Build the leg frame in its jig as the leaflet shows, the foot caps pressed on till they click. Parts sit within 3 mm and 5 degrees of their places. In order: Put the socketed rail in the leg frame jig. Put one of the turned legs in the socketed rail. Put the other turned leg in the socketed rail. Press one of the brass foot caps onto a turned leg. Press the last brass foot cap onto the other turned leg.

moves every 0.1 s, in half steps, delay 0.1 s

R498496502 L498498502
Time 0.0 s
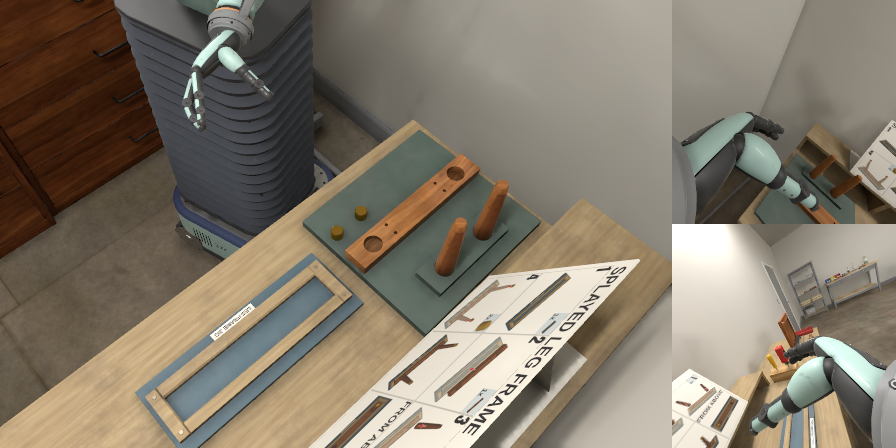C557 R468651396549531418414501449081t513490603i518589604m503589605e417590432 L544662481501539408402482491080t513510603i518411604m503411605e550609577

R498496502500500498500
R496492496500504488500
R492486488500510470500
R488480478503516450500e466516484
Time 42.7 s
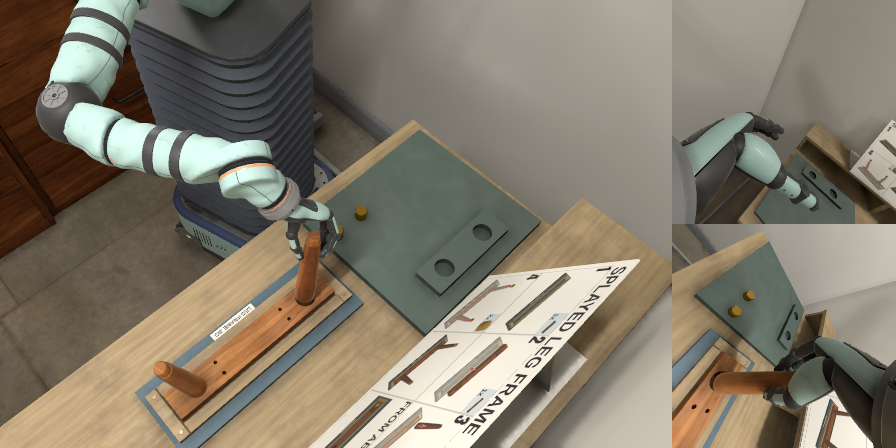C557 R494706371503591459590516541020t515521605i519554606m504553605e406664405 L544662481501539408402482491080t513510603i518411604m503411605e550609577

R502504504500500502500
R502506504
R500504502t500516496m500495498
R500504502
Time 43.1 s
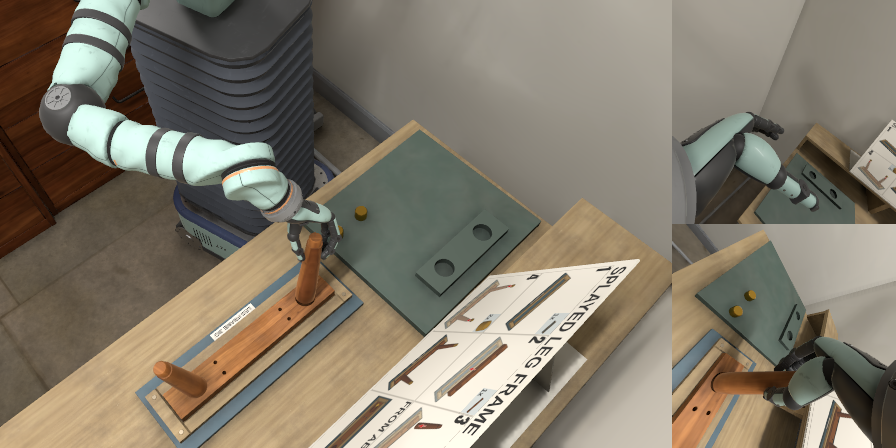C557 R495708371502591459590517541020t515521605i519554606m504553605e407665405 L544662481501539408402482491080t513510603i518411604m503411605e550609577

R502504506
R504504508
R502504506
R498506504
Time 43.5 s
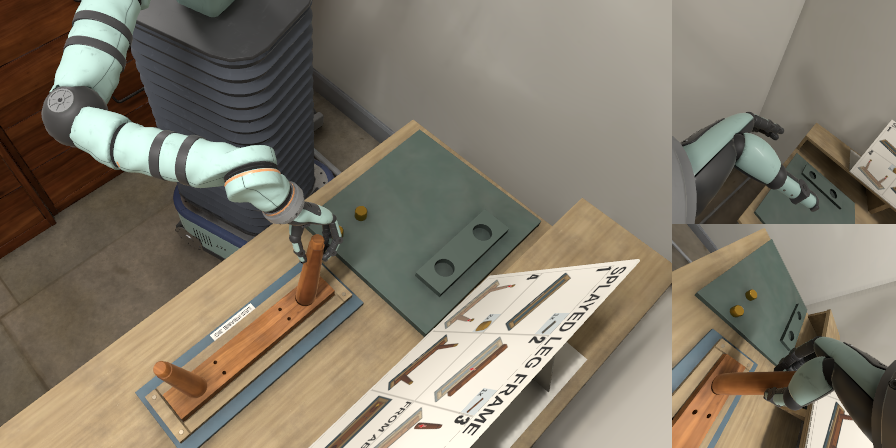C557 R496710371502591459590517541020t514521605i519554606m503553605e407666405 L544662481501539408402482491080t513510603i518411604m503411605e550609577

R496506502
R498506500
R498506500
R496508502500500498500
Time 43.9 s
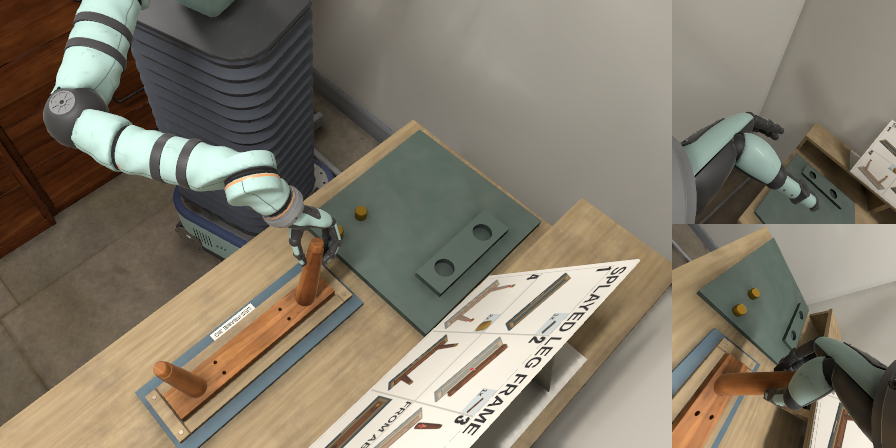C557 R495712371502591459590517541020t514521605i519554606m503553605e407667405 L544662481501539408402482491080t513510603i518411604m503411605e550609577

R496506502
R498502502500500500500
hold
hold
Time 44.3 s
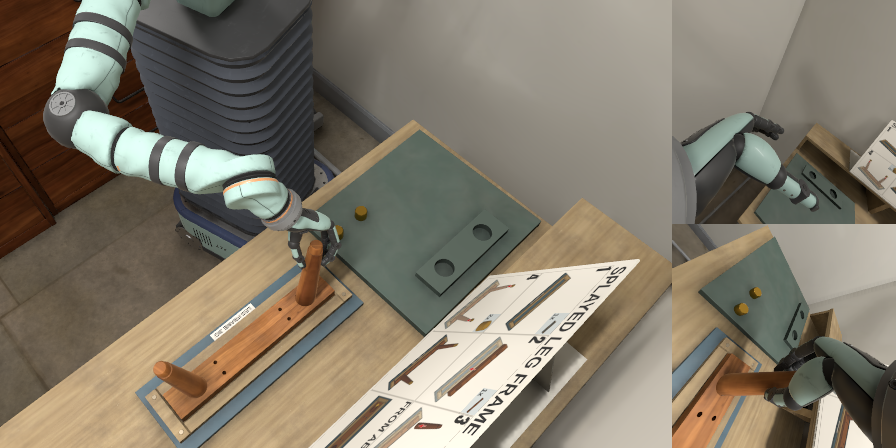C557 R495714371503591459590516541020t513521605i519554606m503553605e407668406 L544661481501539408402482491080t513510603i518411604m503411605e550609577

Rt502514496m500496498
R500498502t501507499i499495499m500498499
Rt500499500i500501500m500501500
Ri500501500
Rt500499500i500502500m500502500
R500494502t500498500i500502500m500502500
R500482504t500496500i500504500m500504500
R502466506t500492499i500510499m500510500
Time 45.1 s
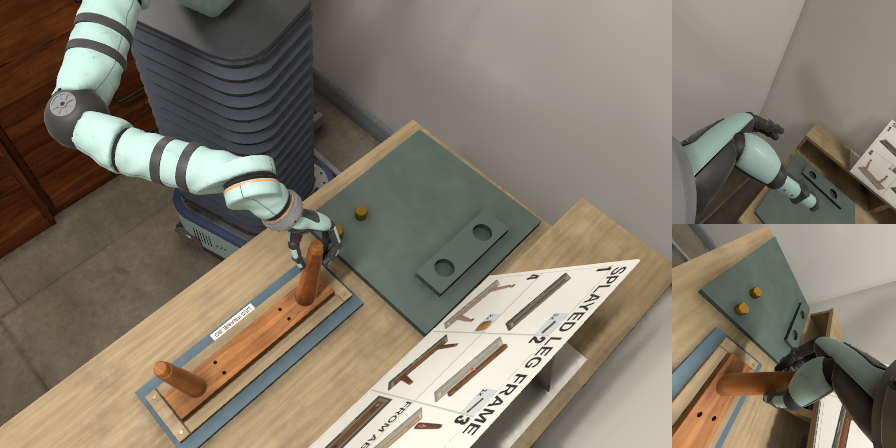C557 R495714371502591459590516541025t513518605i518557606m503556605e407668406 L544662481501539408402482491080t513510603i518411604m503411605e550609577

R506448510t500488499i500514499m500514500
R508436514t500492500m500512500
R512434518i499506500
R514444526
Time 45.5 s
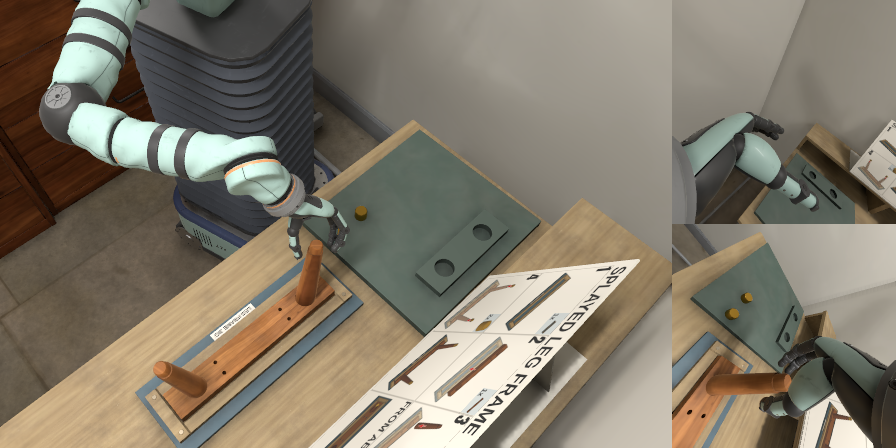C557 R496704372503591459590516541049t513508604i518569605m503569606e408663404 L544662481501539408402482491080t513510603i518411604m503411605e550609577

R519482544504500498500
R525524562506498494500
R527548572506498492500
R529558576506498494500
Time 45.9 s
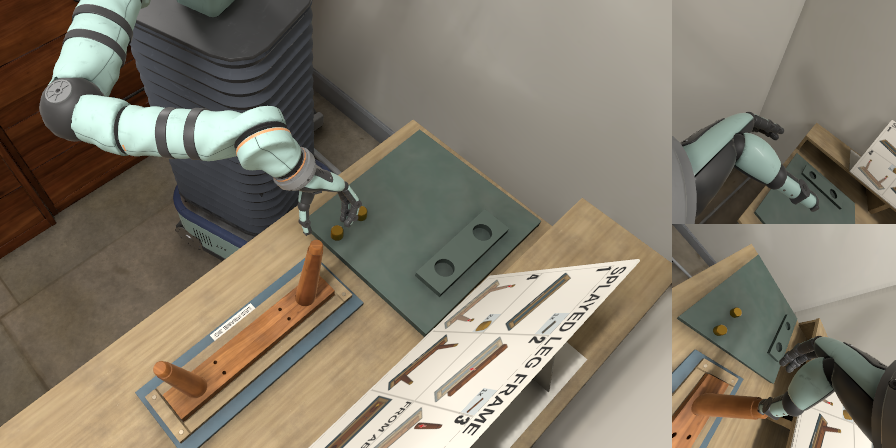C557 R501701381504592461590514542052t513507605i518571606m503571605e409662404 L544662481501539408402482491080t513510603i518411604m503411605e550609577

R529562578508498494500
R529562578508498492500
R527562576506500494500
R527560574506500494500
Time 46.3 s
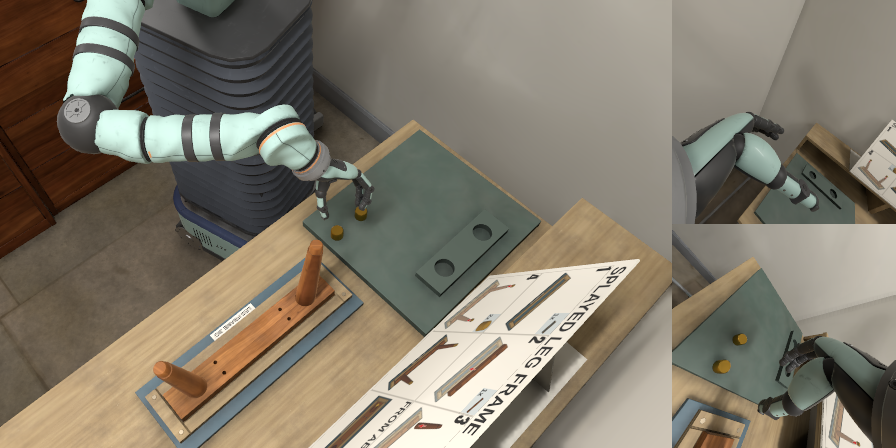C557 R508715398509594466590507543052t513507605i518571606m503571605e411673406 L544662481501539408402482491080t513510603i518411604m503411605e550609577

R525554568506498494500
R521546560504498494500
R513534544502498496500
R508520528502500498500
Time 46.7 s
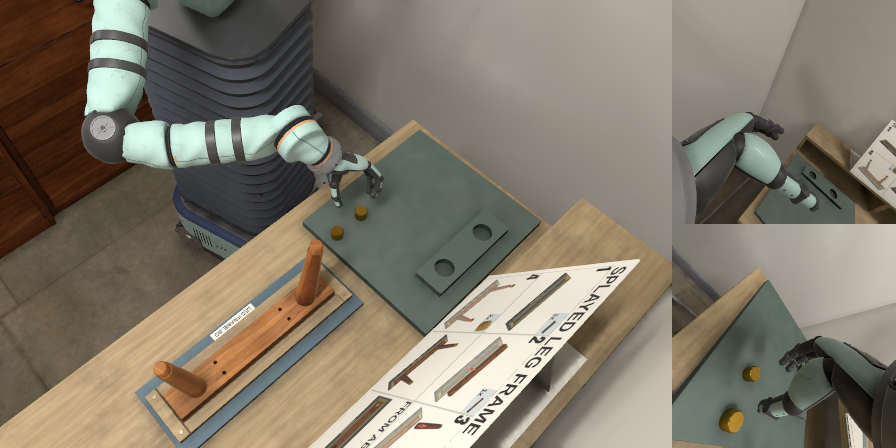C557 R513727411512594470590502544052t513507605i518571606m503571605e415684411 L544662481501539408402482491080t513510603i518411604m503411605e550609577

R504508514502500498500
hold
hold
hold
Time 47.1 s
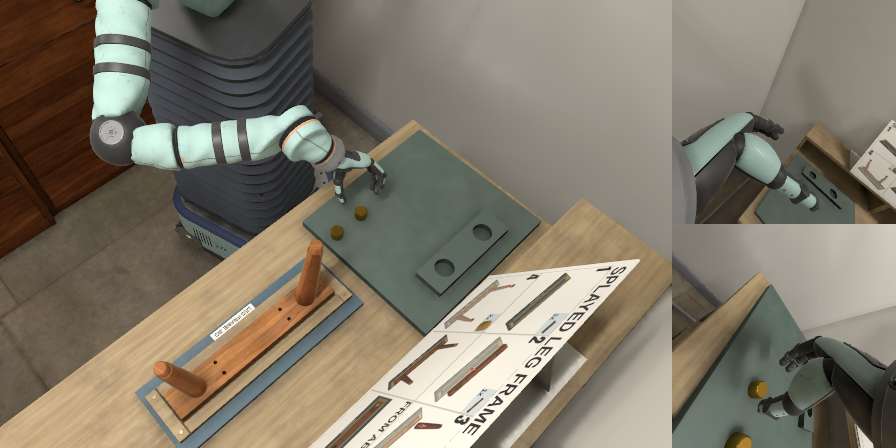C557 R515731416514595471590500544052t513507605i518571606m503571605e416687412 L544662481501539408402482491080t513510603i518411604m503411605e550609577

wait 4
R500510498t500504500i500496500m500496500
R502524492i500498500m500498500
R504532490498500500500t500501500m500498500
R504532492t500502500i500499500m500499500
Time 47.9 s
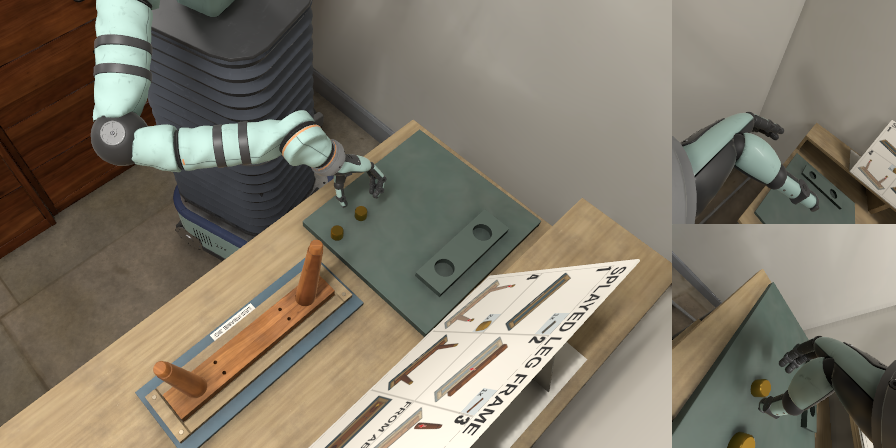C557 R515734415514595471590500544047t513509605i517569606m503569605e416688413 L544662481501539408402482491080t513510603i518411604m503411605e550609577

R502528492t500507499i500495499m500497499
R502520494t500501500i500499500m500499500
R500510498
hold
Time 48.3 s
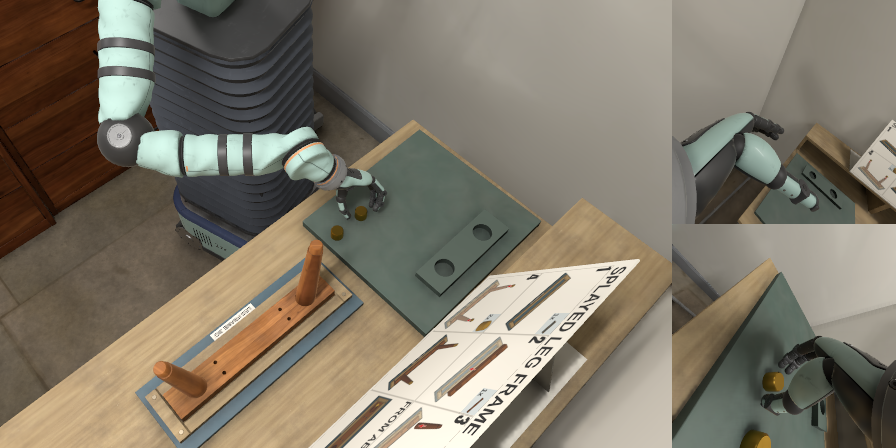C557 R516741413514595471590500544041t513513604i517566605m503567605e418691415 L544662481501539408402482491080t513510603i518411604m503411605e550609577

hold
hold
Rt500504500i500495500m500495500
hold
Rt500504500i500495500m500495500
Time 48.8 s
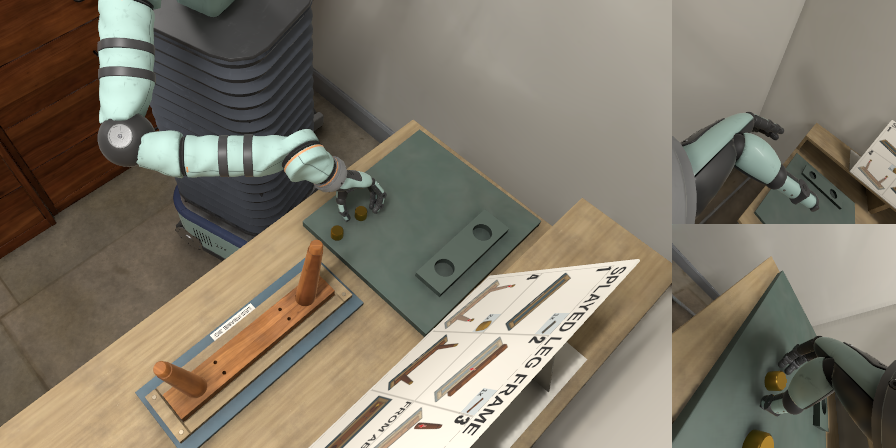C557 R516741413514594470590500544040t513513605i517566606m503566605e418691415 L544662481501539408402482491080t513510603i518411604m503411605e550609577

Rt500504500i500494500m500495500
Rt500504500i500494500m500495500
Rt500504500i500494500m500495500
Rt500505500i500494500m500494500
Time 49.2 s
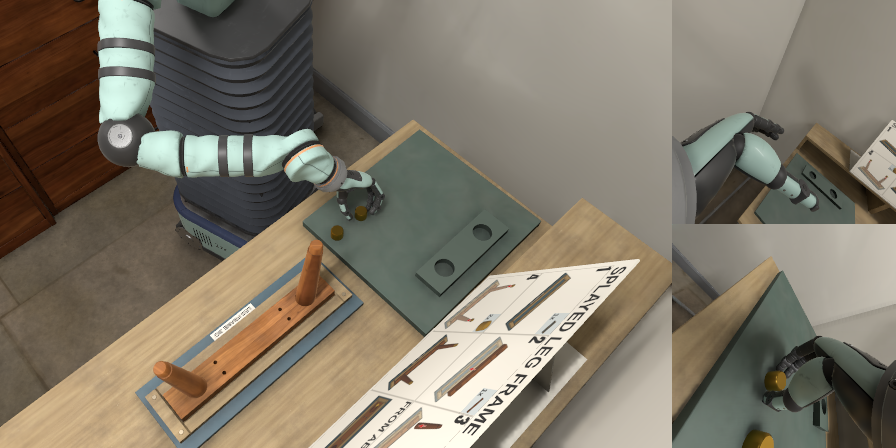C557 R516741413514594470590500544029t513517605i517558606m503559605e418691415 L544662481501539408402482491080t513510603i518411604m503411605e550609577

Rt500505500i500494500m500495500
Rt500505500i500494500m500494500
Rt499501500i500498500m500494500
Ri500499499m500496499
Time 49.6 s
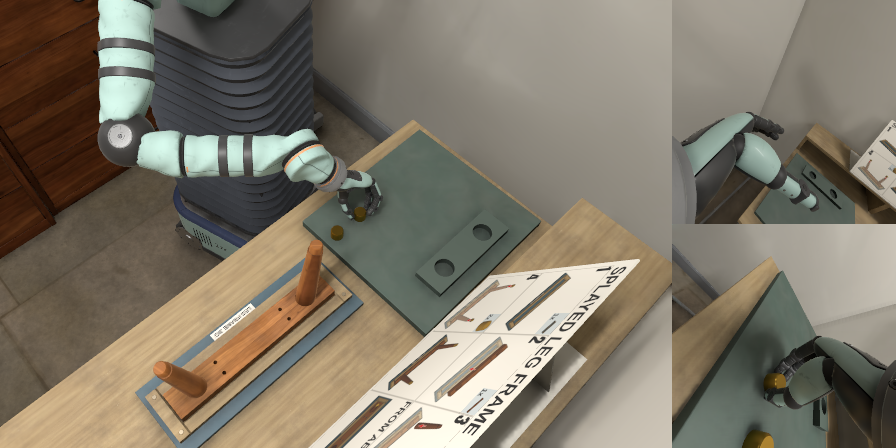C557 R516741413514594470590500544020t513520605i518554606m503553606e418691415 L544662481501539408402482491080t513510603i518411604m503411605e550609577

Rt500508498i500494498m500499499
Rt501514497i500492498m501499499
Rm501498499
R500488502i500492498m500496498
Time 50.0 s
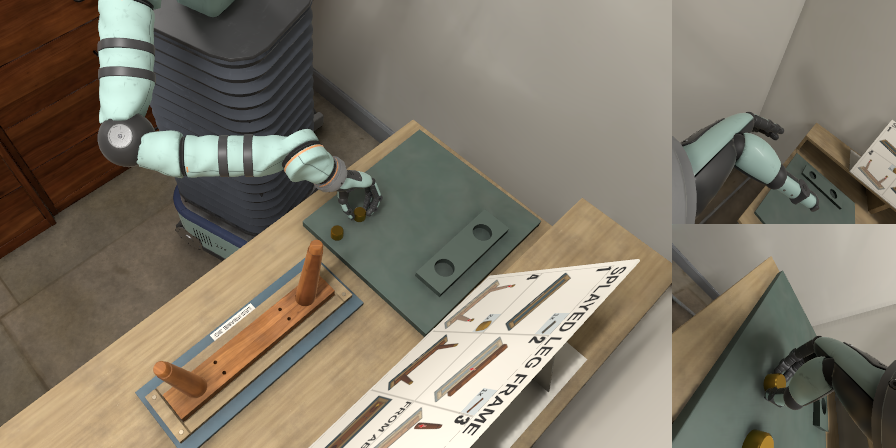C557 R516741413514594470590500544019t513521605i518552606m503553606e418691415 L544662481501539408402482491080t513510603i518411604m503411605e550609577

R500474502
R498456500
R494440492500500502500
R488430478498502502500t502513497i499491497e494464480
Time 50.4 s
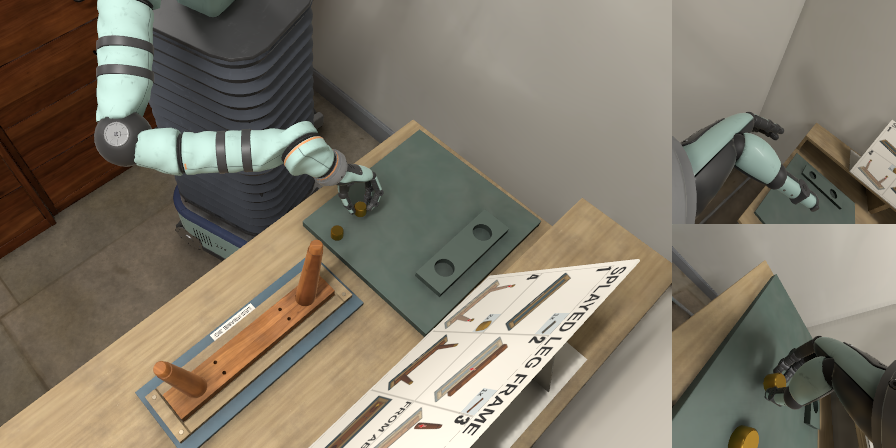C557 R516736412514594470590500544018t513522605i519552606m503552605e417689413 L544662481501539408402482491080t513510603i518411604m503411605e550609577

R480428460496504504500t502514496e490456478
R473430446496506508500t502515496i498490497m501496499e486446476
R467428436496506508500e486442478
R467428432496506508500i499489496m501495498
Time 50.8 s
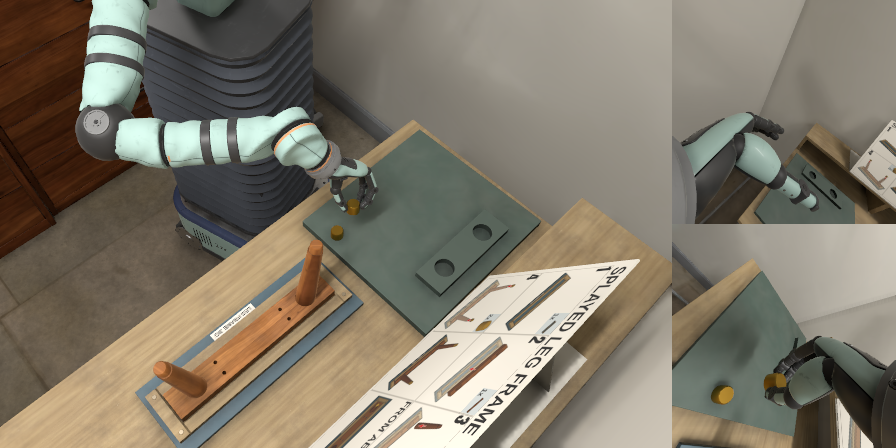C557 R511720402509594468591505541018t513522605i518552606m503553605e415678408 L544662481501539408402482491080t513510603i518411604m503411605e550609577

R467428432496508508500
R467426432496508508500
R465428432494506508500
R469434436494506508500
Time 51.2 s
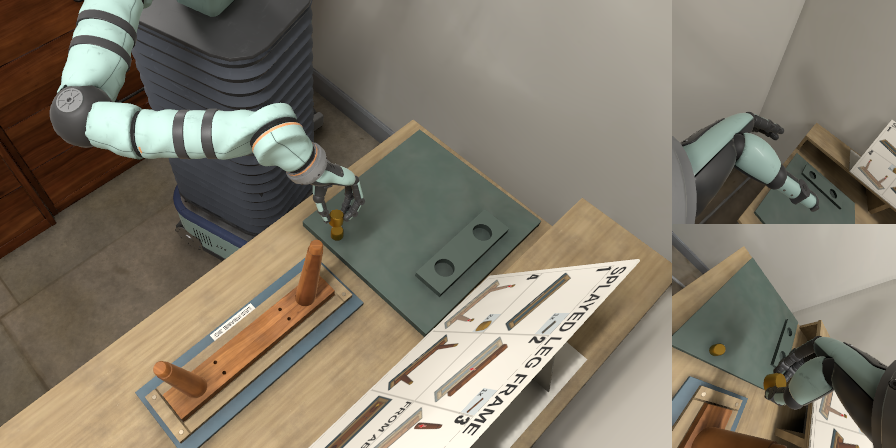C557 R503704386502593464593511536017t513522605i518552606m504552605e411665404 L544662481501539408402482491080t513510603i518411604m503411605e550609576

R471446442496506508500
R477466456496506506500
R484490474
R490504488
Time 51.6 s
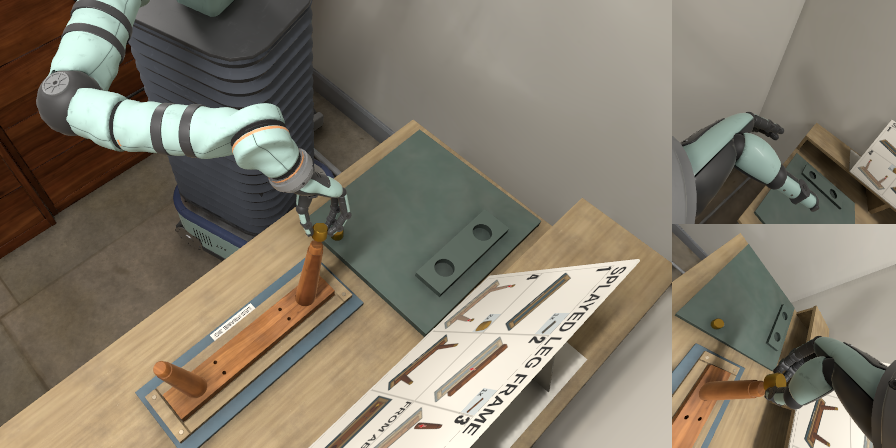C557 R498695374497592462593517532017t513522605i518552606m504552605e409657403 L544662481501539408402482491080t513510603i518411604m503411605e550609576

hold
R498498502
hold
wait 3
R500500502502500502500t503519494i499487496m500494498
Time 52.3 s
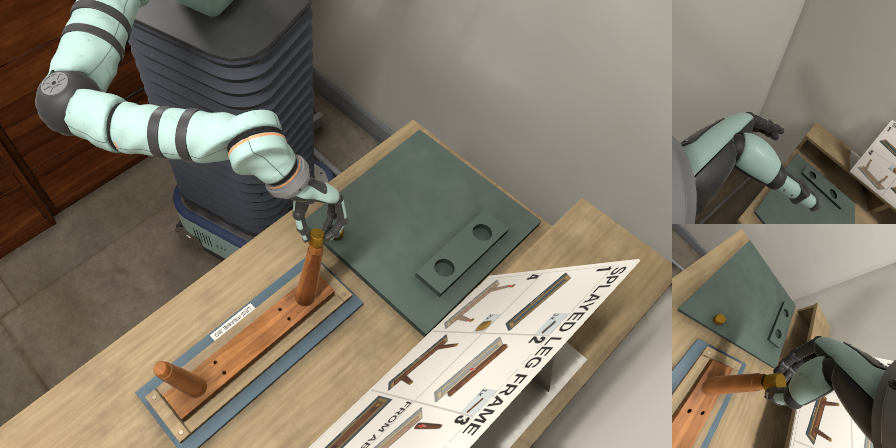C557 R497696373496592462593517532017t513522605i518552606m504552605e409658403 L544662481501539408402482491080t513510603i518411604m503411605e550609577

R502504502506500502500t503520493i499486495
R502504504510502500500t503521493
R500506504508502500500t502520493
R500508502
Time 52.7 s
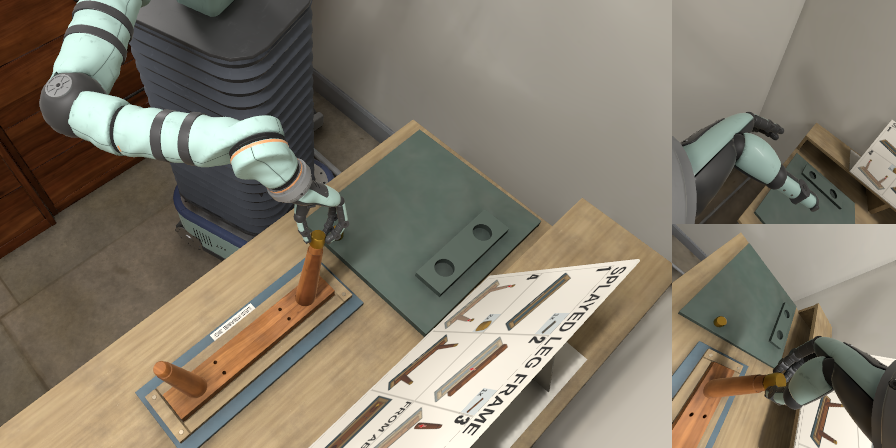C557 R497698373495594466593516532017t514523605i519552606m503552605e410659403 L544662481501539408402482491080t513510603i518411604m503411605e550609577

R498508502
R496506502500500500500
R496506502
R498506502
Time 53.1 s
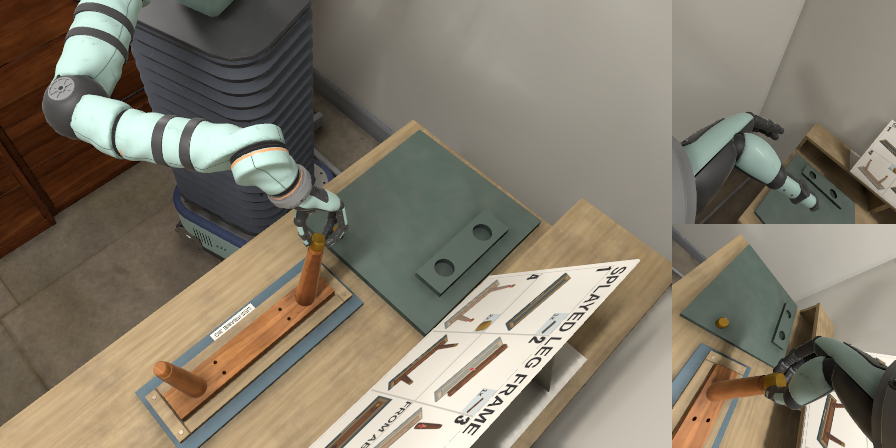C557 R497700373495594467593516532017t514523604i519552606m503552605e410660403 L544662481501539408402482491080t513510603i518411604m503411605e550609577

R498508502
R498508500
R498506500
R498506502
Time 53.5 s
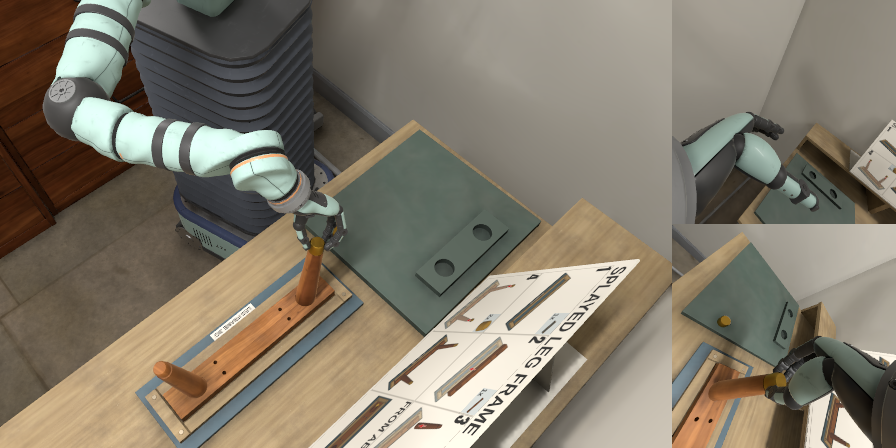C557 R497703372495594467593516532016t514523604i519552606m503552605e410661403 L544662481501539408402482491080t513510603i518411604m503411605e550609577

R498506502
hold
hold
R496498500506500496500
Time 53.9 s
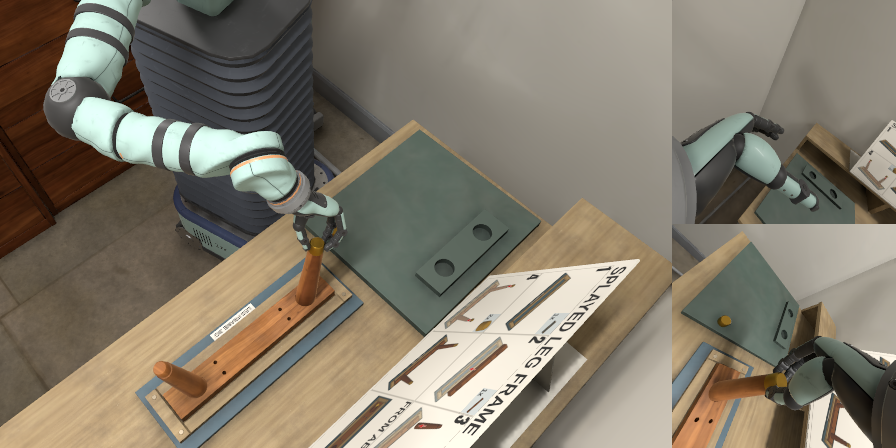C557 R497703372495594467593516532016t514523604i519552606m503552605e410661404 L544661482501539408402482491080t513510603i518411604m503411605e550609576

R496492502508500492500
R496494502506500494500
hold
R498498504
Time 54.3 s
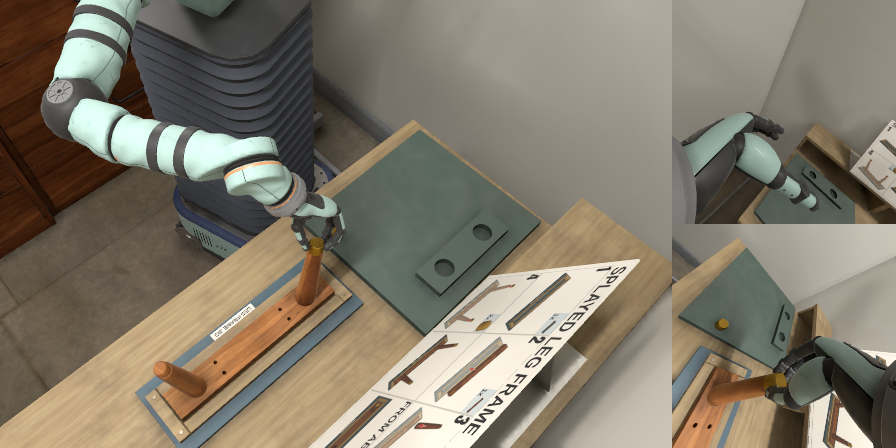C557 R496703372499596471594511533016t514523604i519552606m503552605e409662404 L544662481501539408402482491080t513510603i518411604m503411605e550609576

hold
hold
hold
R498496500500500498500t502515496i498489496m501495498
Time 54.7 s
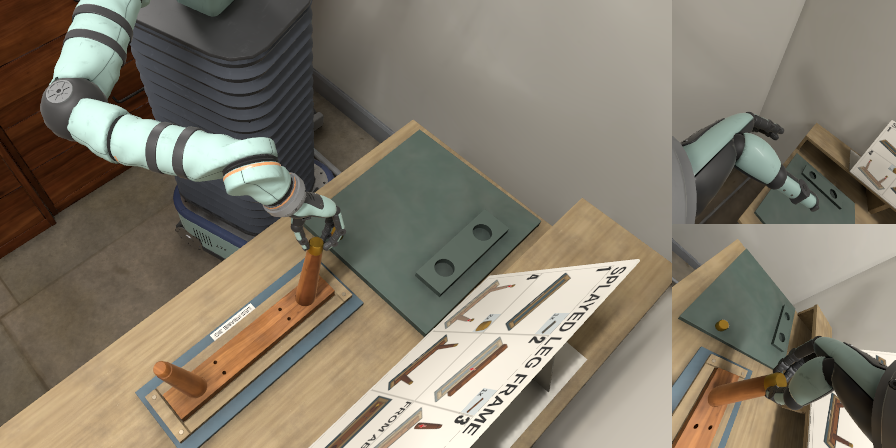C557 R496703373499596472594511533016t513523604i519552606m503552605e409662404 L544661481501539408402482491080t513510603i518411604m503411605e550609577

R498496502502500496500t501505499i499496499m500498499
Rt500499500i500501500m500501500
Rt500499500m500501500
R500498502t500499500i500502500m500502500
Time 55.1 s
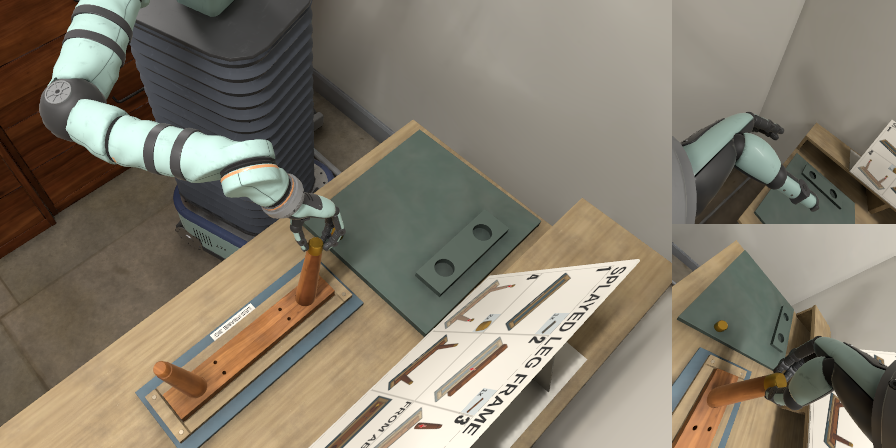C557 R496703372500596472594509533020t513521605i519553606m503554606e408662404 L544662481501539408402482491080t513510603i518411604m503411605e550609576

R500494502t500498500i500502500m500502500
R502482504t500495500i500507500m500507500
R504468510498500502500t500490499i500512499m500512499
R508464522t500491500i499512499m500512500
R512472536498500498500t500495500m500507500
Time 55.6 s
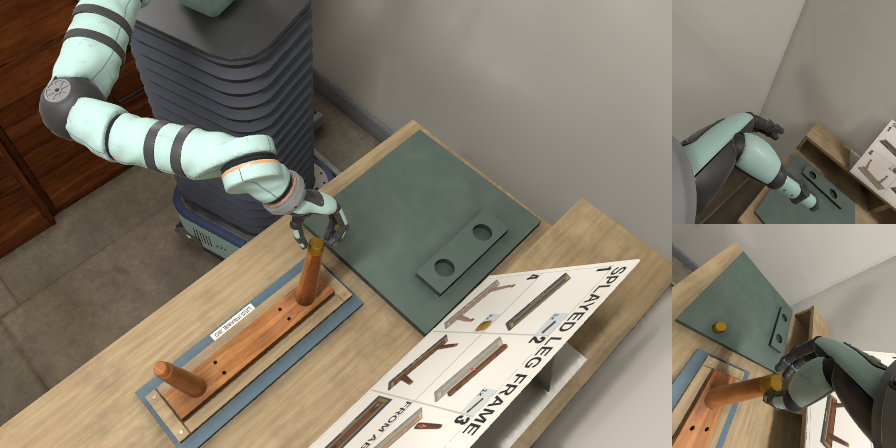C557 R497701373500596472594509533028t513518605i519558606m503558606e409660404 L544662481501539408402482491080t513510603i518411604m503411605e550609577

R511510550498500494500i499503500
R509552558498500494500
R509572564500500494500
R511578566500500492500
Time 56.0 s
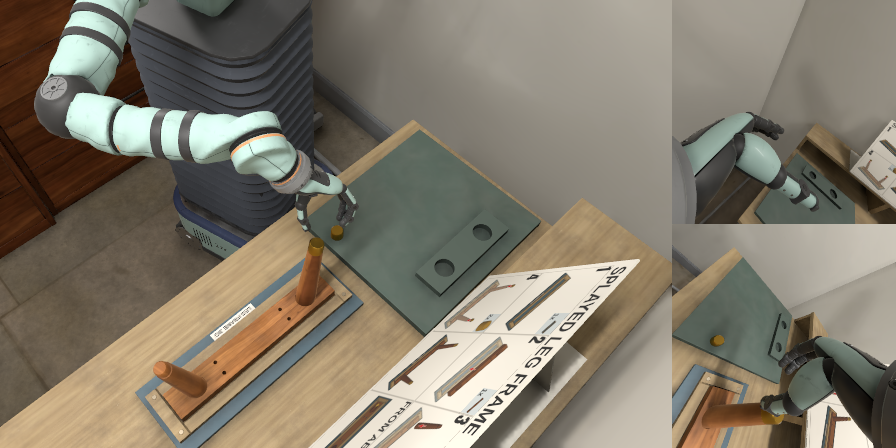C557 R499702382502595470594508532044t513511604i518568605m503568605e407661404 L544662481501539408402482491080t513510603i518411604m503411605e550609577

R511576566498500492500
R511574566498500492500e498564520
R509566560498500494500
R507556550500500494500
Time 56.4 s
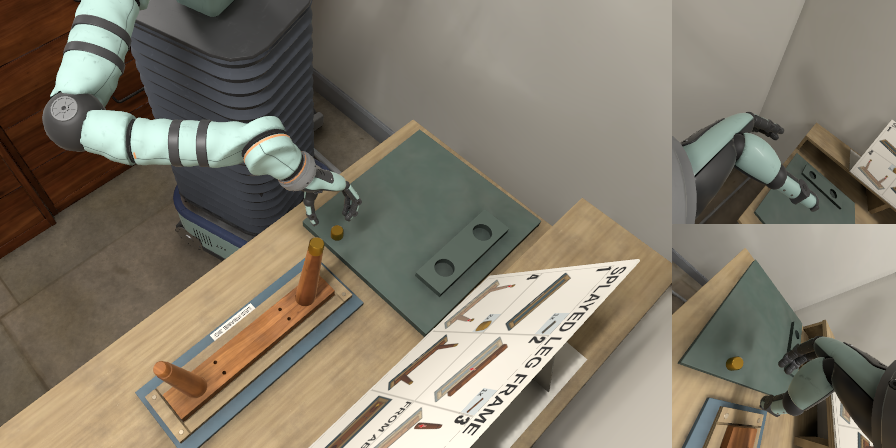C557 R502720396508595470595503532044t513511604i518568605m503568605e405673408 L544662481501539408402482491080t513510603i518411604m503411605e550609577

R508540538
R504526526500500498500
R502510514
hold
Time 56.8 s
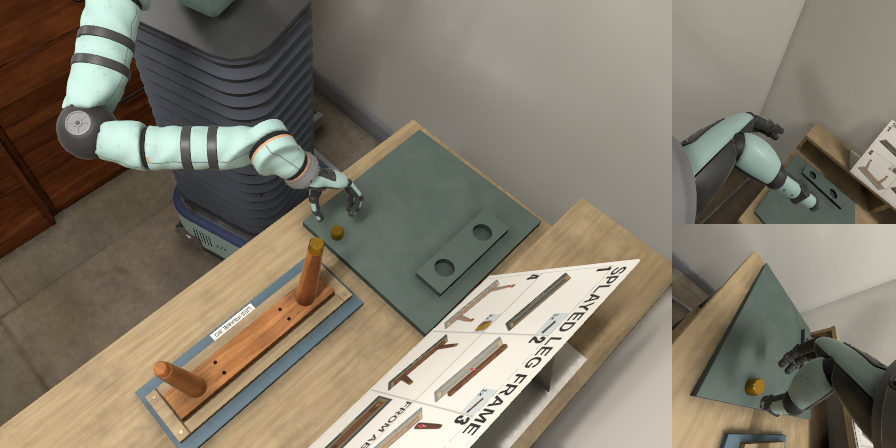C557 R504730405510595470595500532044t513511604i518568605m503568605e406682411 L544662481501539408402482491080t513510603i518411604m503411605e550609576

hold
R500510498498498500500
R500526494
R500532490
